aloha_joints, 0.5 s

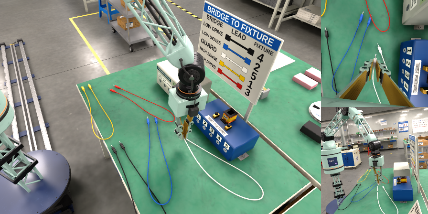R joints -23 66 79 0 35 -117, 873 359 89, -1 0 -100, 64 77 0, 11. Torso joints 321. Base. Camera 1057 -214 841, -32 63 -71, 89 46 1
[-0.402, 1.157, 1.378, 0.002, 0.612, -2.049, 0.06, 0.321, 0.000, 0.000, 0.000]

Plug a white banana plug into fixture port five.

[-0.362, 1.203, 1.231, -0.003, 0.707, -1.464, 0.00, 0.321, 0.000, 0.000, 0.000]
